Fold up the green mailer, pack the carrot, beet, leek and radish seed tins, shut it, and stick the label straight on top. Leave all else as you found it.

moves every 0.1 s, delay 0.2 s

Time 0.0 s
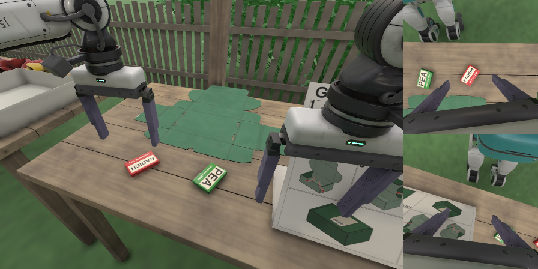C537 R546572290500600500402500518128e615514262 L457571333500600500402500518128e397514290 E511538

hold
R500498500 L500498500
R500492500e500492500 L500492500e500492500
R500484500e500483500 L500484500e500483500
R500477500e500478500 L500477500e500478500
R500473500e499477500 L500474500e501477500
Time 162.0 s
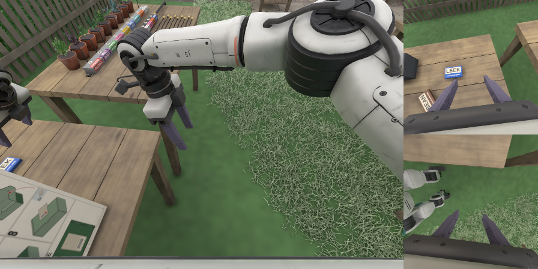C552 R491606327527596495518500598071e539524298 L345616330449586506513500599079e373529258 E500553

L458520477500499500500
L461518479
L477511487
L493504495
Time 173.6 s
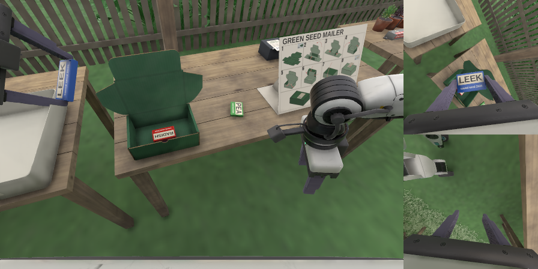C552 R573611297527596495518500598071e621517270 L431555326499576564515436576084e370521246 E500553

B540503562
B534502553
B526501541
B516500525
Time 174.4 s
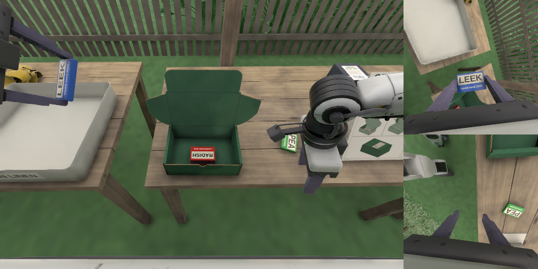C552 R573611297527596495519500598071e619517276 L431555327499577564515436576084e369521245 E500553

R500500501 L500500501
hold
hold
hold
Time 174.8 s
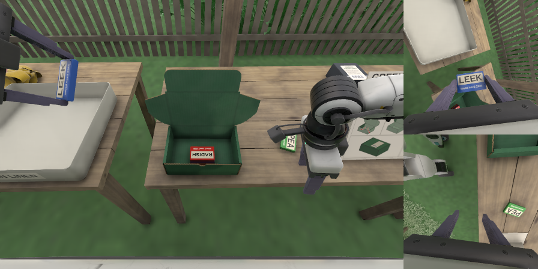C552 R573611297527596495518500598071e620517276 L431555327500577564515437576084e369521245 E500553

L514511500499506504500
L528522500499513509500
L533526501499515511500
L532525501498515510500
L532525500498515510500
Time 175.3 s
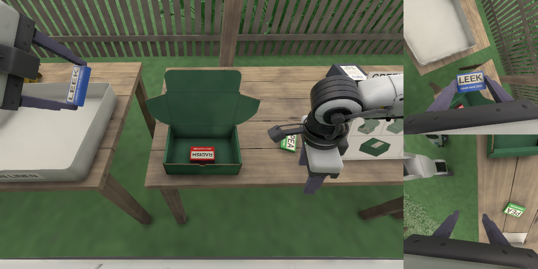C552 R573611297527596495519500598071e620517276 L439561327501577563530439574084e372519253 E500553

L532525500499515510500e519493531
L532526501499515510500e523492532
L532525501498515510500
L532525500498514510500
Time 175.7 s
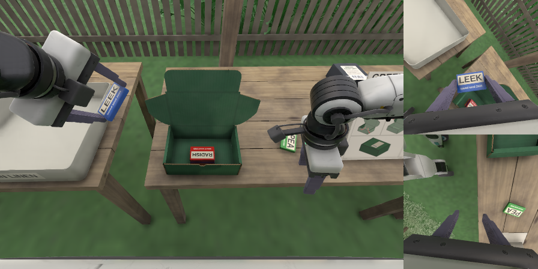C552 R573611297527596495518500598071e620517276 L455574327502579561558450564084e380517267 E500553

L532525500498515510500
L532525501499515510500
L532525501499515510500
L532525500499515510500e537501526
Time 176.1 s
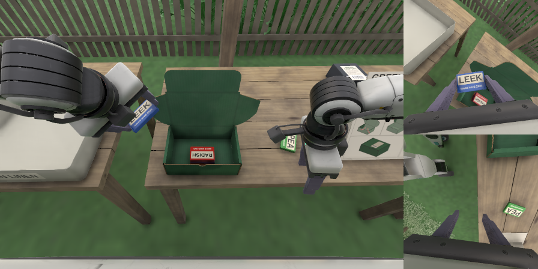C552 R573611297527596495518500598071e620517276 L467584328503582558576461552084e393517282 E500553

L532525500498515510500
L533524500498514510500
L532525500498514510500
L532525501499515510500
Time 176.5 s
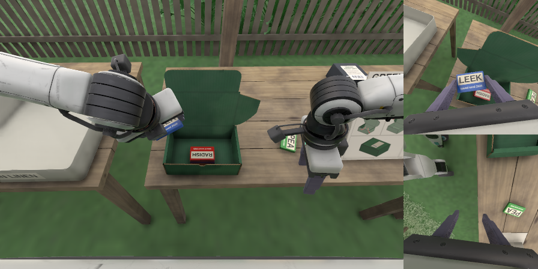C552 R573611297527596495518500598071e620517276 L483597328502584555592477531084e410518293 E500553

L532525500499515510500e539507514
L532526500499515510500e540506511
L530528500498514509500
L521533500499510506500
